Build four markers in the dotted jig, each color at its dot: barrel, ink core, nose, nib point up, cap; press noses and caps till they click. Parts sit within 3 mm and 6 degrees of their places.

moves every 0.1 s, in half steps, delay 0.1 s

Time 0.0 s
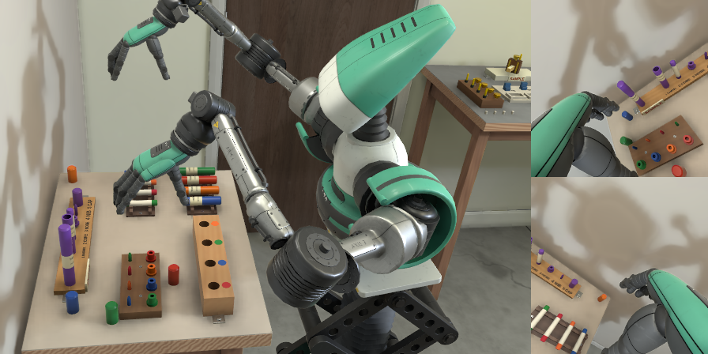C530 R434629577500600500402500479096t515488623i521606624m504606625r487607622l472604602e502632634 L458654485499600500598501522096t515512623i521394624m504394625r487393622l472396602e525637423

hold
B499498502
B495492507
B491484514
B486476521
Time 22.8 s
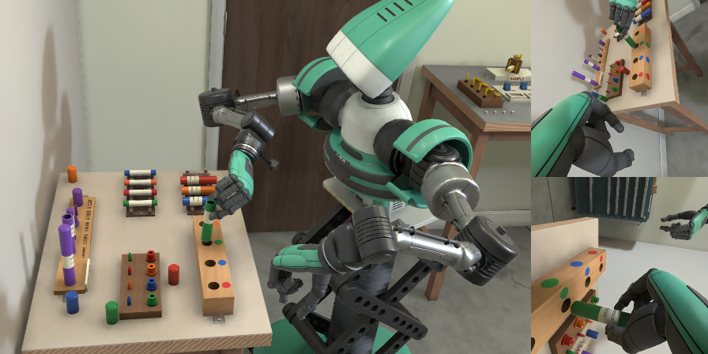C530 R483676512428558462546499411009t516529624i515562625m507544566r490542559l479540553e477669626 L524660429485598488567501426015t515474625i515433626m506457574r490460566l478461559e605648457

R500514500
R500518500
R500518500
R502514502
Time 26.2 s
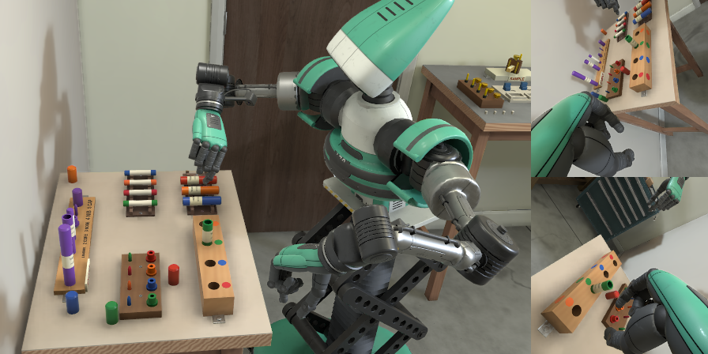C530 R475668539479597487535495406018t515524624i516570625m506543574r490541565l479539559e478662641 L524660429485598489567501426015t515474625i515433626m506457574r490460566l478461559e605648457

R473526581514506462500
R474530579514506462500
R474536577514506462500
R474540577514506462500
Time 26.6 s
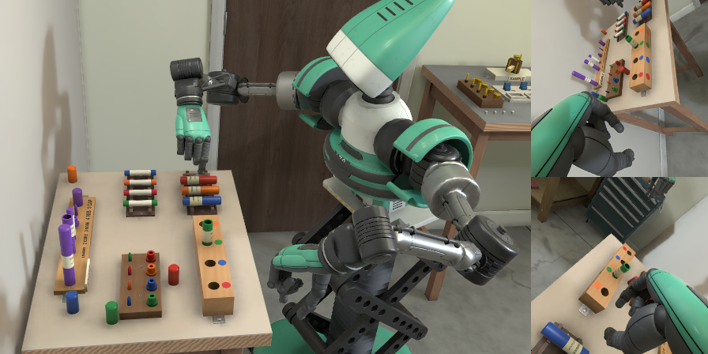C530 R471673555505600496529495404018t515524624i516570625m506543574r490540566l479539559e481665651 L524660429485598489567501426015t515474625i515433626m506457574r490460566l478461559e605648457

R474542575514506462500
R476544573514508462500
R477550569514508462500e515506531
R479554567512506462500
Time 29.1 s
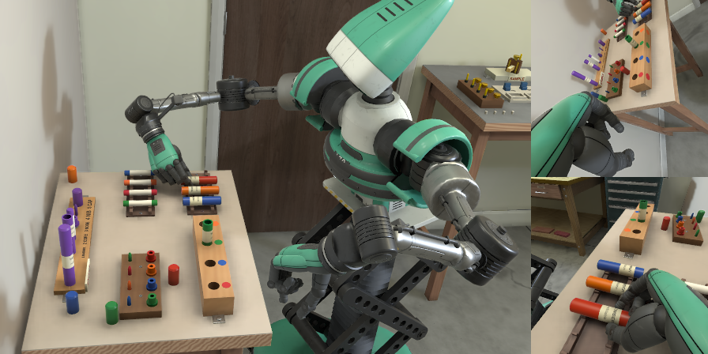C530 R463702583556582511519500402010t515530624i515565625m506543574r490541566l479539560e487672660 L524660429485598488567501426015t515474625i515433626m506457574r490460566l478461559e605648457

R500498502t501508498i501495498m500500497r500500497l501500497
R500494502t500508498i500494499m500500497
R500486500t500505499i500497499m500500497r500500497l501500497
R500474500i500496499m500500497r500500497
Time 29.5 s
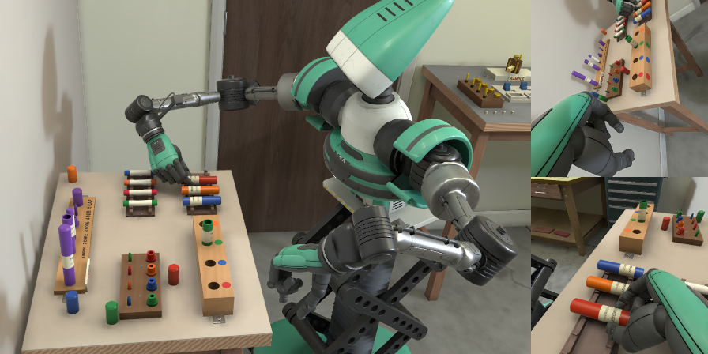C530 R463701583556582511519500402007t515532624i515564625m506543571r490541563l479539557e486672660 L524660429485598488567501426015t515474625i515433626m506457574r490460566l478461559e605648457

R504462496500500504500m500500497l500500498
R507450487497500512500r499501498l500501499
R511440471496500523500
R515434452495500529500e489474493
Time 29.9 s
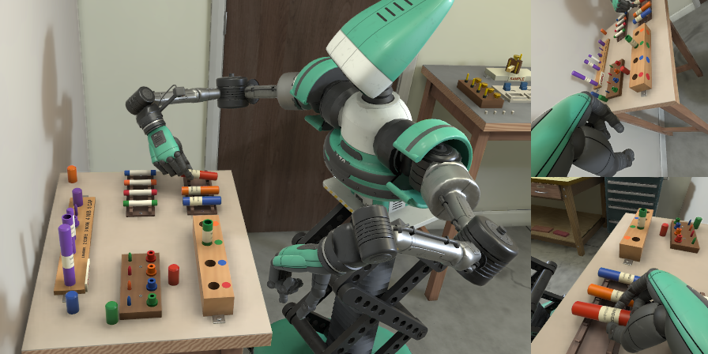C530 R464694582553584511519501402008t515531624i515564625m506544568r490541560l479539555e486670660 L524660429485598488567501426015t515474625i515433626m506457574r490460566l478461559e605648457

R521432433493500531500
R523432419492500535500
R526436411492500537500m500501499l500500499
R528442406492500539500
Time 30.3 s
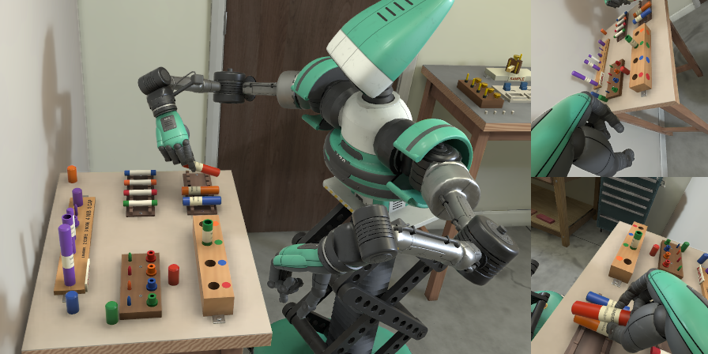C530 R467680567530595506519500402008t515531624i515564625m506543568r490541560l479540555e482665653 L524660429485598488567501426015t515474625i515433626m506457574r490460566l478461559e605648457

R530448404492500537500t501505499i501495499
R530450402492500537500t501506499i501493499m500500499r500501499l500501499
R529454400492500539500t501508498i501492498m500500498r500501498l500501498e478468430
R529458400492500539500t501509498i501491498m500500497r500501498
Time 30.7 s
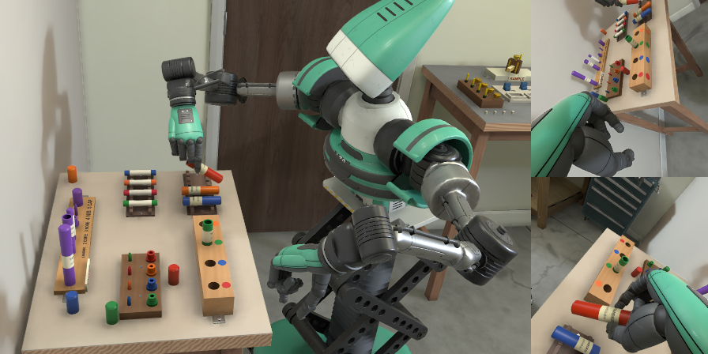C530 R472670550508600502519500402008t516532624i515564625m506544567r490541559l478540554e478662643 L524660429486598488567501426015t515474625i515433626m506457574r490460566l478461559e605648457

R529464398490500539500t501510497i502490497r500501498
R531466398490500537500t501511497r500501498l500501499
R531472396492500537500i502489497m500501499
R531476396492500539500i501489497
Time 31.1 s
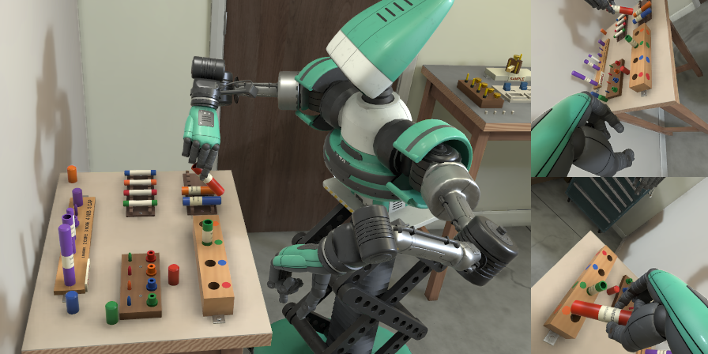C530 R477662526478597495519500402007t516532624i516563625m507544564r490543557l478542552e475653622 L524660429486598488567501426015t515474625i515433626m506457574r490460566l478461559e605648457

R531484394492498539500
R531488394492498539500e517466416
R528498392492500539500e523468417
R528506392490500539500
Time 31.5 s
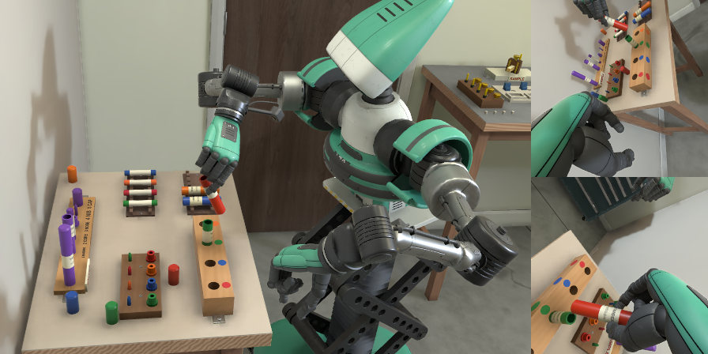C530 R483658504453588490520500402008t516532624i515563625m507545563r490543556l478542551e479646604 L524660429486598488567501426015t515474625i515433626m506457574r490460566l478461559e605648457

R527522394490500539500
R525540401492500539500
R521558419492500537500
R516570442494498533500
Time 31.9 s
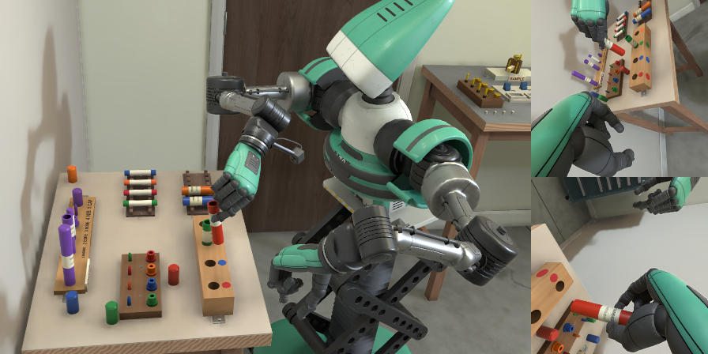C530 R487661485433573487520500402008t516532624i515563625m507545563r490543556l478542551e485645591 L524660429485598488567501426015t515474625i515433626m506457574r490460566l478461559e605648457

R508568467495498525500
R503558488496500519500
R502538498497500512500t501509498i501491498
R500520500t501506499i501495499
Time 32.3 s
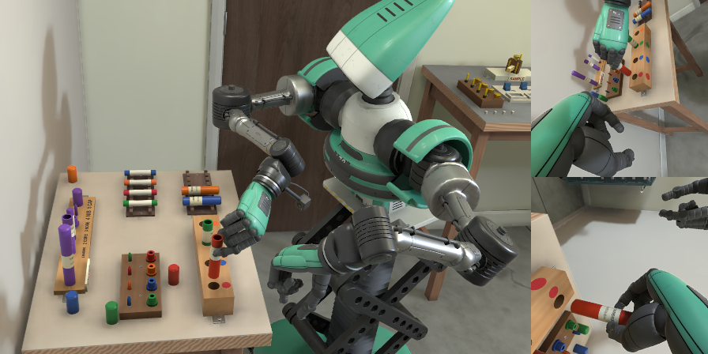C530 R490673477421559484520500402008t516532624i515563625m507545563r490543556l478542551e488650585 L524660429485598488567501426015t515474625i515433626m506457574r490460566l478461559e605648457

R500508500t500504499m500499502r500499501l501499501
Rr500499502
Rm500499503l501499502
Ri500495499r500500502
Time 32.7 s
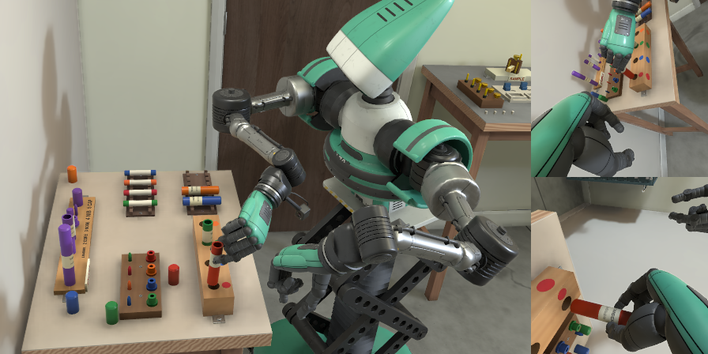C530 R490676477419557483520500402008t516531624i515564626m507544564r490542557l478541552e488651585 L524660429485598488567501426015t515474625i515433626m506457574r490460566l478461559e605648457

hold
hold
R504500504
R504502504e500494500
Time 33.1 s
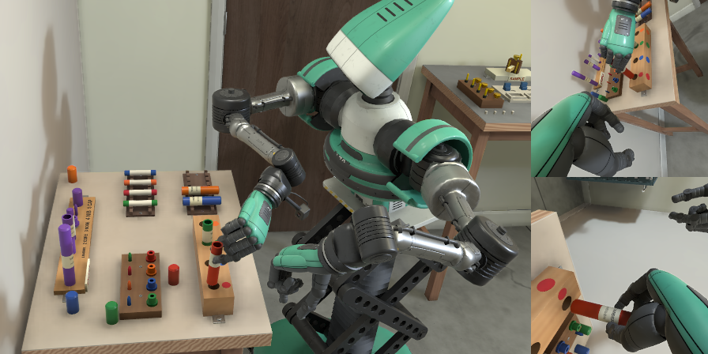C530 R490676477420557483520500402008t516531624i515564626m507544566r490542559l478541553e488651585 L524660429485598488567501426015t515474625i515433626m506457574r490460566l478461559e605648457

R504510502
R502514500
R502520500
R500516500
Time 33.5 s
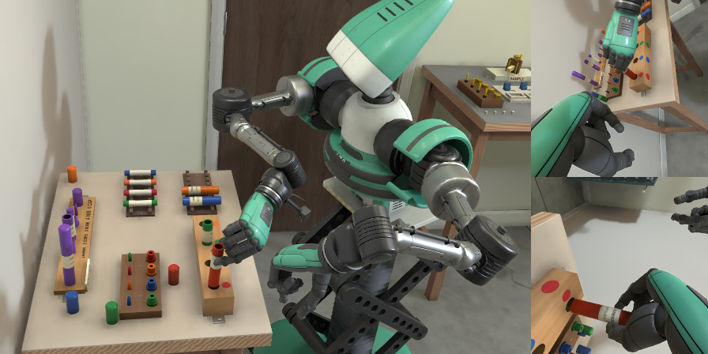C530 R490678477420557483520500402008t516531624i515564626m507544566r490542559l478541553e488651585 L524660429485598488567501426015t515474625i515433626m506457574r490460566l478461559e605648457

R500510502500500498500
hold
hold
hold
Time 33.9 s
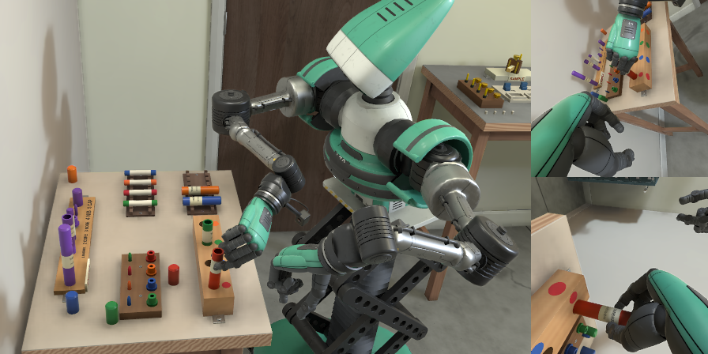C530 R490680477420558483520500402008t516531624i515564626m507544566r490542559l478541553e488653586 L524660429485598489567501426015t515474625i515433626m506457574r490460566l478461559e605648457

hold
R496520500499500494500
R492540501499500488500
R492544501
R496532500
